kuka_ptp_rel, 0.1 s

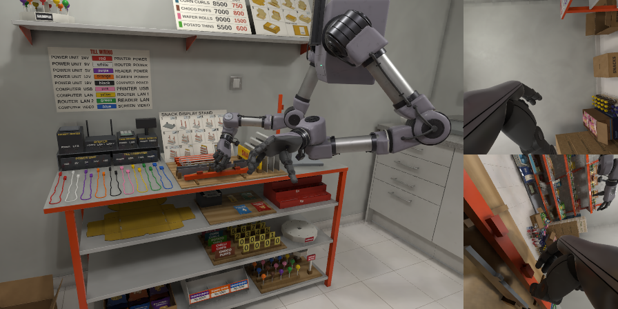R joints 12 5 79 50 -82 -134, 496 -176 62, 54 21 -81, -45 89 -7, 27, tips 15 26 125, 22 68 125, 5 68 125, -11 40 66, -27 37 60. L joints -48 11 128 -70 -54 31, 235 435 275, 5 86 -51, -98 -6 -21, 96, tips 15 12 123, 26 -105 124, 5 -106 125, -16 -106 122, -40 -102 103. Torso joints 637. Base. Camera 250 1193 555, 12 -95 -29, -99 -13 2

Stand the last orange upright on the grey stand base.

R: PTP_REL {A1 0.36, A2 -0.17, A3 -1.87, A4 0.06, A5 0.97, A6 -1.16}
R: GRIP(27.0)
L: PTP_REL {A1 -0.09, A2 0.19, A3 0.02, A4 0.05, A5 -0.11, A6 0.11}
